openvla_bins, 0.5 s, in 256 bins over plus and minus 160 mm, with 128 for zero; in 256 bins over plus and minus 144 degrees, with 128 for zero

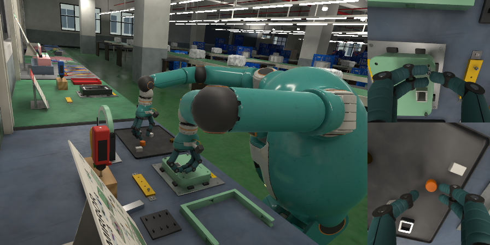R -185 55 1146, -10 94 32, -61 20 -77, 36, tips 0 -27 146, 12 27 147, -12 26 147. L -3 168 847, -11 94 31, -86 7 -50, 1, tips 0 10 129, 12 -9 130, -12 -7 129. Base. Camera 483, 9 -94 -31

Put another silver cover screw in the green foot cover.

128 128 128 128 128 128 73 128 128 128 128 128 128 128 128 128 130 132 128 128 128 128 0 128 128 128 128 128 128 128 128 128 128 128 128
